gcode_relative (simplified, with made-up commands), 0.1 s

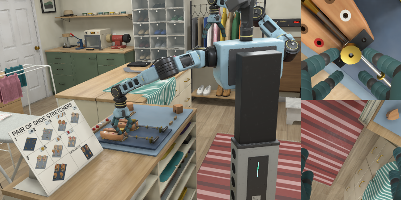R 468 62 1375, 0 0 -100, 0 100 0, 112, tips 19 -66 131, 19 66 131, -19 66 131, -19 -66 131. L 22 677 960, 0 0 -100, 32 -95 0, 31, tips 19 24 131, 19 -23 131, -19 -19 130, -19 19 130. Base. Camera -1479 617 1605, 95 -6 -31, -8 -100 -5

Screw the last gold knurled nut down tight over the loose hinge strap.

T2 G91 G1 X3.1 Y-2.3 Z0.1 A0.0 B0.0 C11.4 S31.1
T2 M100 (middle) 0.0 -1.2 0.4
